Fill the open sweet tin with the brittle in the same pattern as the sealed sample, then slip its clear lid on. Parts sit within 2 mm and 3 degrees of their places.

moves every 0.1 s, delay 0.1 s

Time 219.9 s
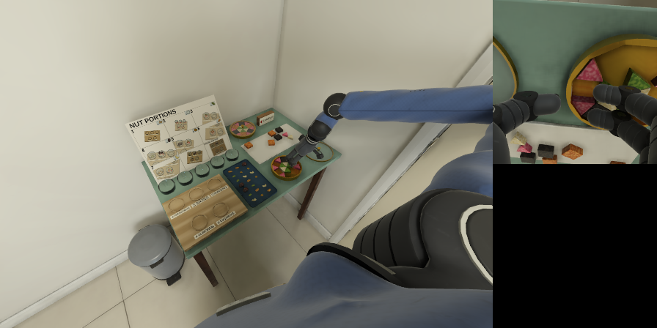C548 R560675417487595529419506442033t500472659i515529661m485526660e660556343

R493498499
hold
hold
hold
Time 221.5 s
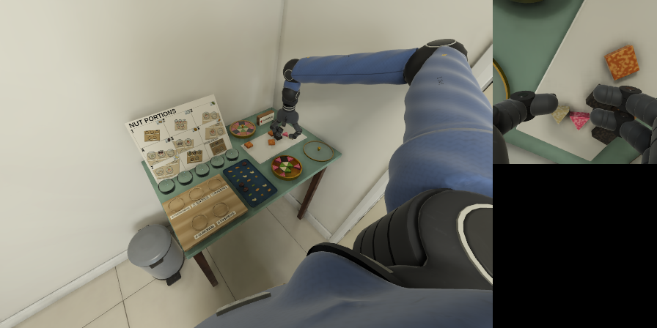C548 R550672462505600504418502557037t500469659i515530660m485529660e615551382

R492503544497534505500e457511522
R493505539499525504500
R495506532501514502500
R496507524
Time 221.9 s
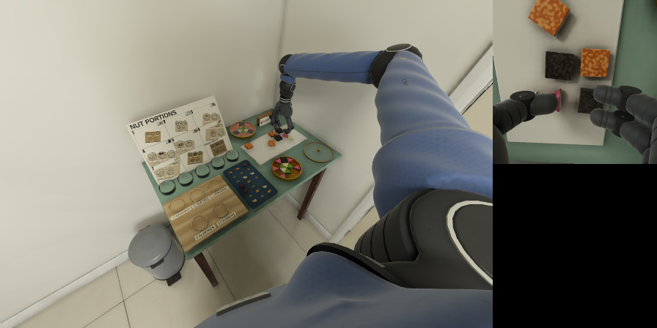C548 R547677479500600499446501584037t500469659i515530660m485529660e599557390

R498506513
R499505506
hold
R499499499
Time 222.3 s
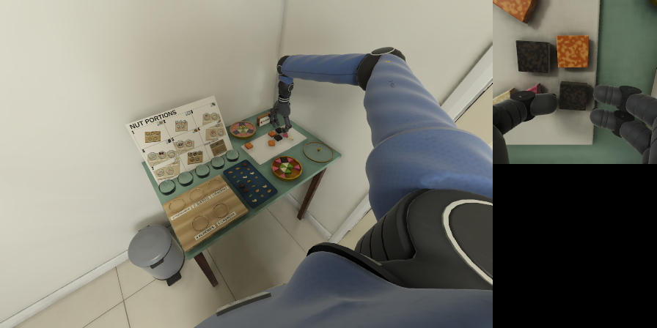C548 R547679484500600500446500584037t500469659i515530660m485529660e595558391

hold
hold
R501504498500501500500
R502510498
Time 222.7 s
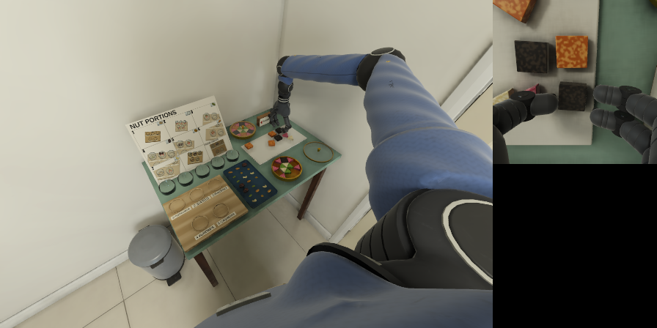C548 R547680484500600500446500584037t500469659i515530660m485529660e595558391

R502508498
hold
hold
R499498498
